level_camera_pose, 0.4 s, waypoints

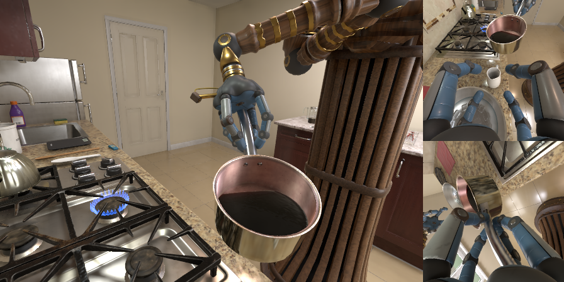R 94 158 477, 18 82 -55, 68 30 67, 16, tips 0 -26 177, 9 0 178, 0 10 178, -24 3 178. L 267 185 80, -59 49 64, 28 -62 74, 79, tips 0 50 179, 49 0 179, 0 -49 179, -50 0 179. Camera 1353, 1 30 95, 100 -3 0
R524539369518582445568530567016t500500500i500500500m500500500r500500500 L567546270441549564528438574079t500500500i500500500m500500500r500500500

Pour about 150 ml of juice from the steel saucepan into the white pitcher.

R536536360516584448571526565002t503514493i460505464m495460465r527486484 L567546270441550563528438574079
